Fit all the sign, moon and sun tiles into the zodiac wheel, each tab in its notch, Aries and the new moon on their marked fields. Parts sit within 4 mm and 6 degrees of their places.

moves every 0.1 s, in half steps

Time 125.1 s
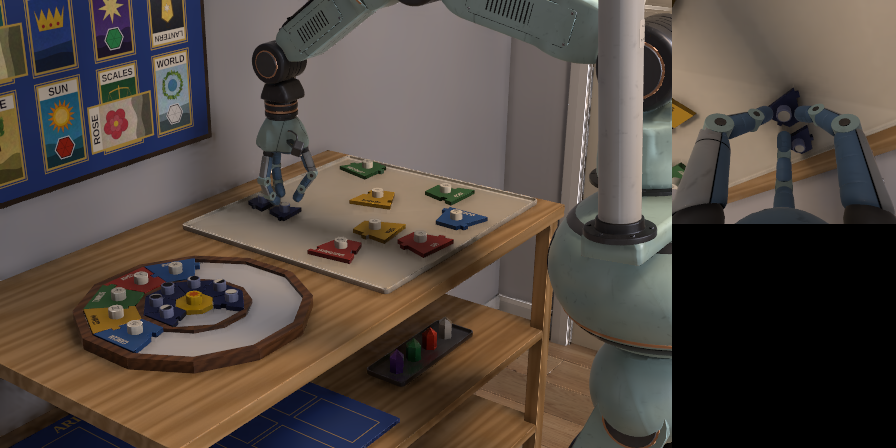C521 R473660698500600500402501518030t500477646i520511646m480511647e532551654

R500530500501500502500
R500524500
hold
hold
Rt500505500i496498500m504498500
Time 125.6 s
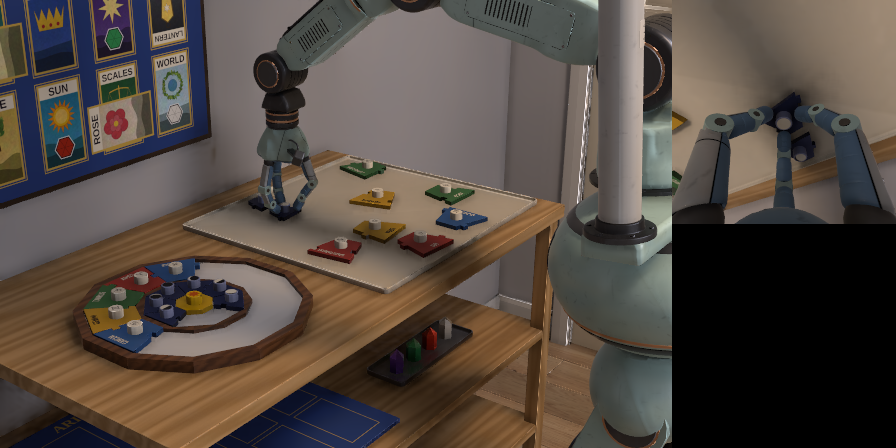C521 R473663698500600500402500518030t500477646i520511646m480511647e532553654

Rt500510500i492496500
Rt500504500m504498500
Rt500504500i496498500m504497500
Rt500503500i501500500m504497500
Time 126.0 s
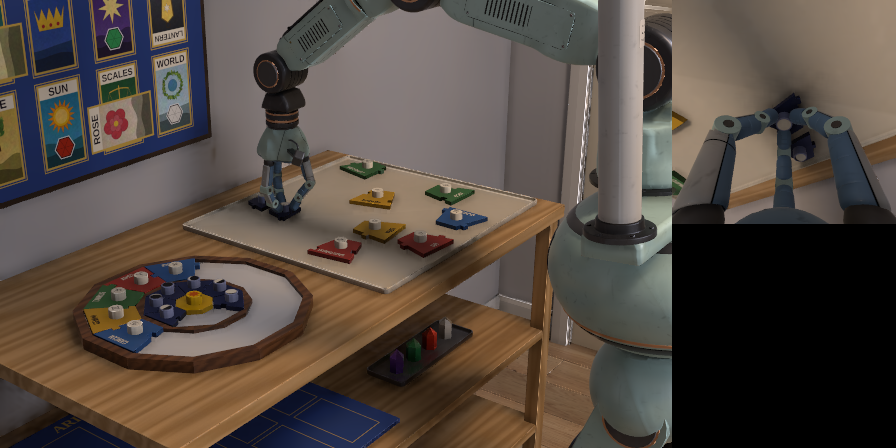C521 R473663698500600500402500518018t500484646i514508646m484509647e532553654

Rt500502499i497498498m504498498
Rt500506497i490494495m509495495
Rt500508496i487493494m511494494
Ri489495494m510494494
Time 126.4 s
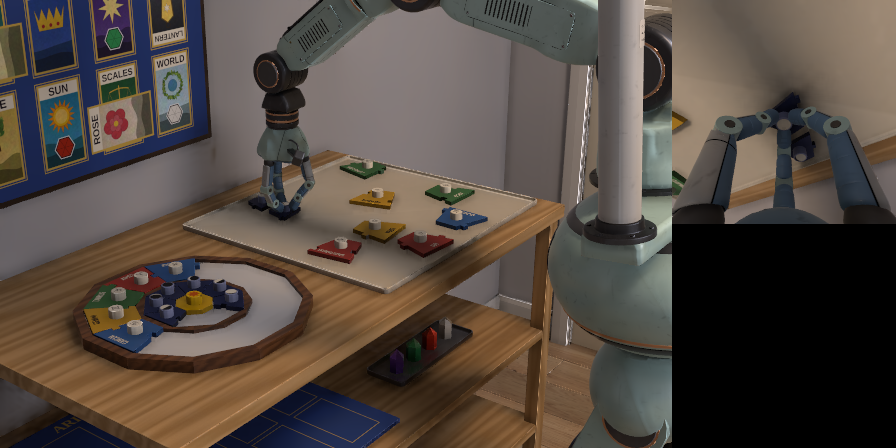C521 R473663698500600500402500518015t500485646i513507646m486508646e532553654

R500490500i490495495
R499478498
R496466486
R494456468
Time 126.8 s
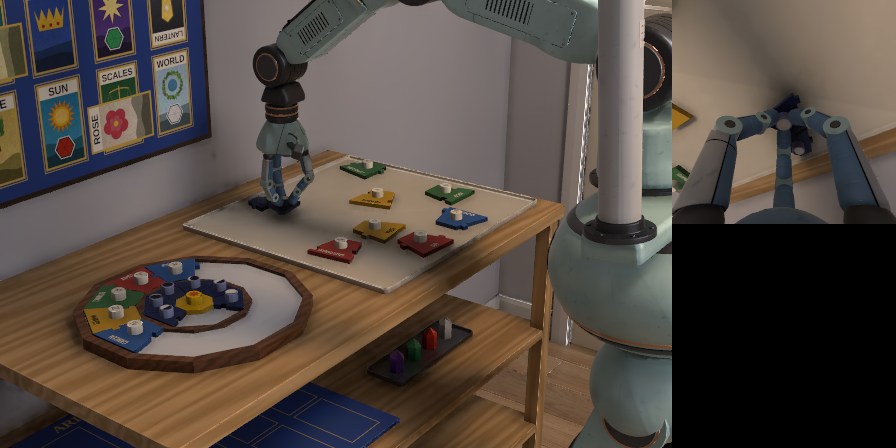C521 R473659697500600500402500518015t500485646i513507646m486508646e532550653

R489456436499502498500
R482462407
R478476389500504500500
R476488378
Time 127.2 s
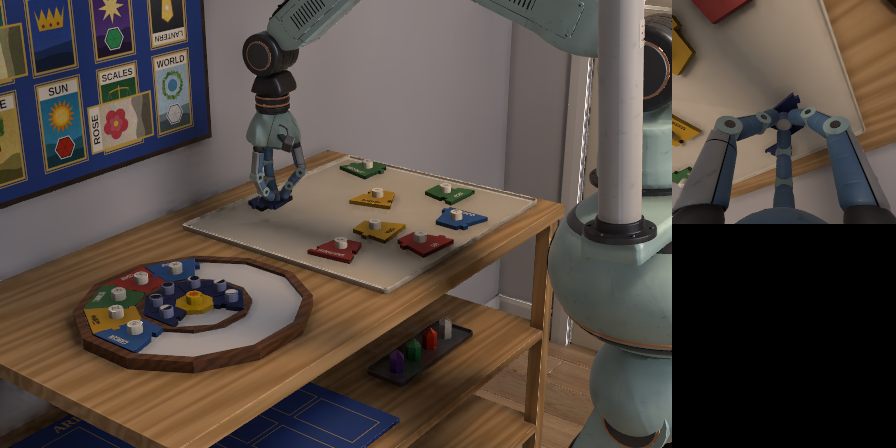C521 R469651679500600500402500520015t500485646i513507646m486508646e531537643

R478498377499504498500
R477500376497504499500i490496495
R477500376498504501500t500508496
R478500377i489496495
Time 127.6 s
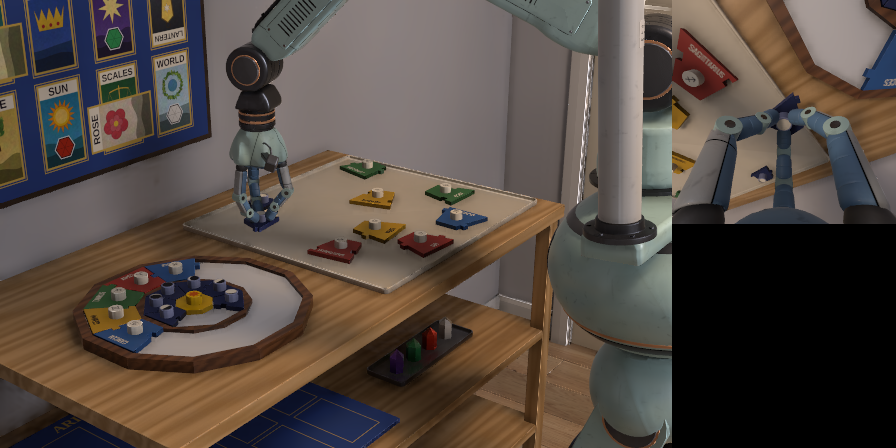C521 R465651652500600500403500523015t500485646i513507646m486508646e527532630

R476500374499504498500i490496495
R477500376m510494495
R477500376498504501500
R477500376498504501500
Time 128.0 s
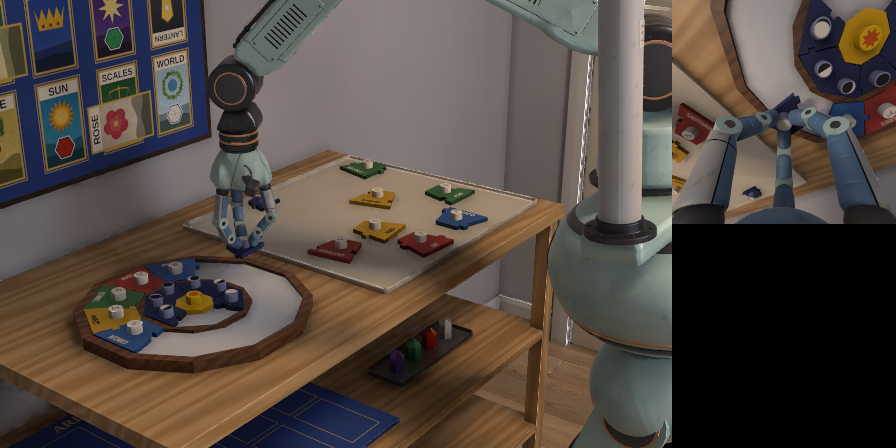C521 R460651624500600500403500526014t500485646i513507646m485508646e524530615

R478502377498504501500i489495494m511494494
R477504380i490495495m510494495
R479510395497502499500
R484518421499504498500
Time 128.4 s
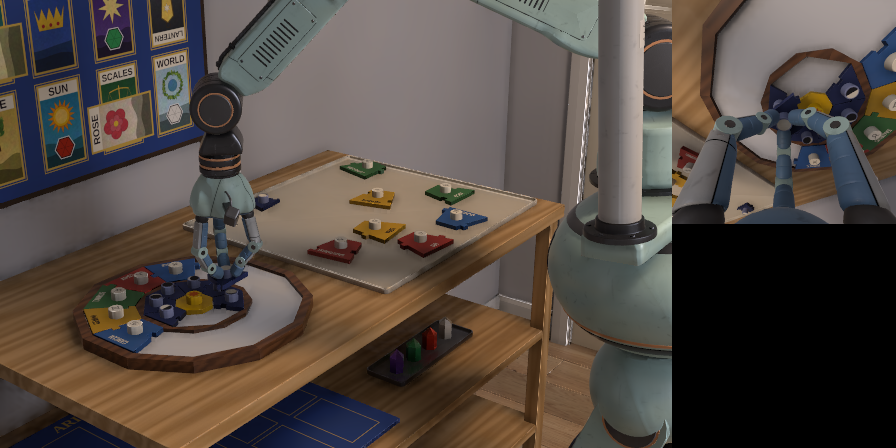C521 R455652598501600500404501528014t500485646i512507646m485508646e521533602

R492524453500502500500
R496524479
R499520494498500501500
R499514498
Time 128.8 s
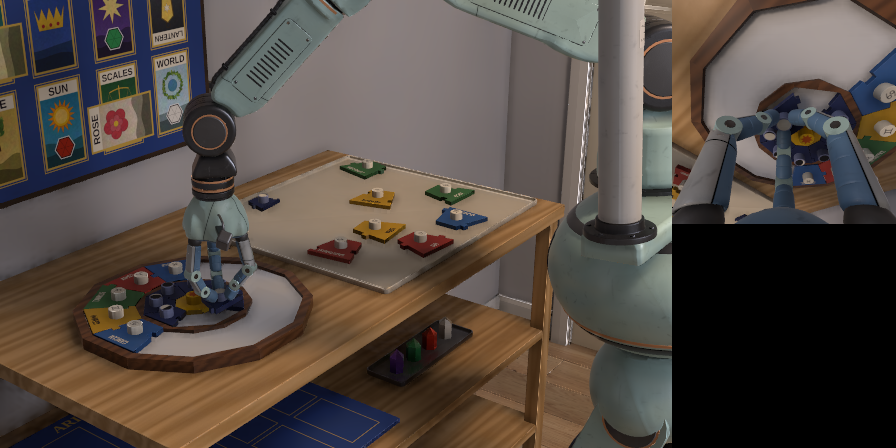C521 R454657592501600500404501529014t500485646i512507646m485508646e519537598

R500508500
hold
hold
R500504500501506502500
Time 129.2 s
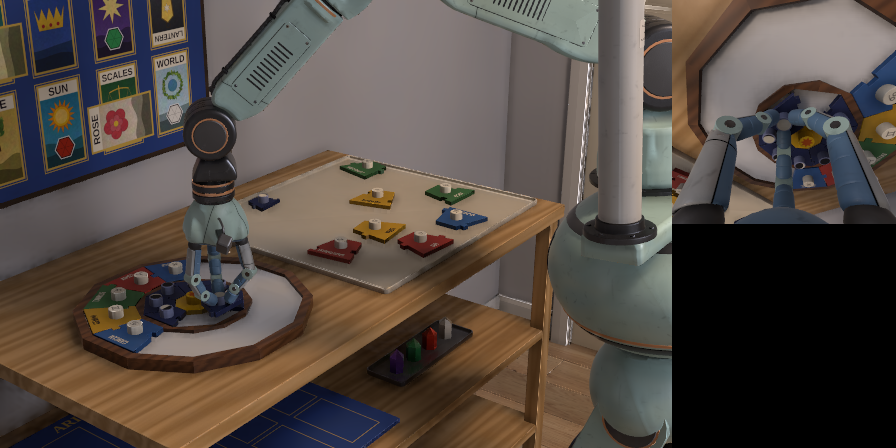C521 R454658592501600500404501529014t500485646i512507646m485508646e519538598

R502508499501510502500
R502512499501506502500
R500514500
R500512500
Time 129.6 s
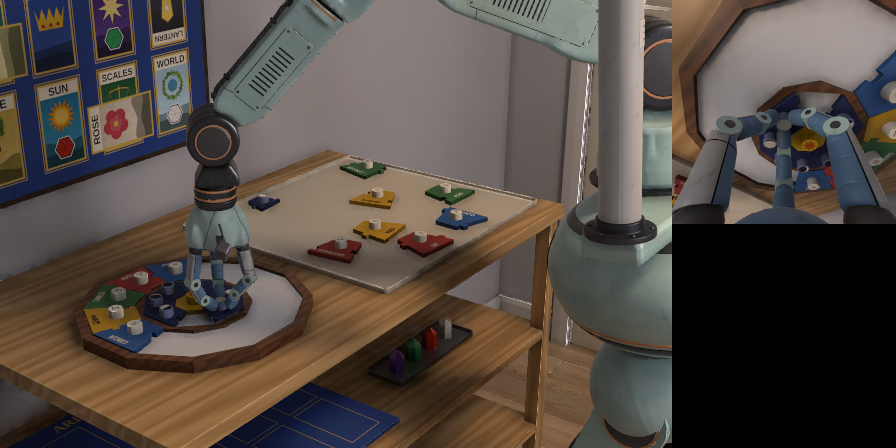C521 R454661592499600501406499533014t500485646i512507646m485508646e518539598

R500510500
hold
hold
hold
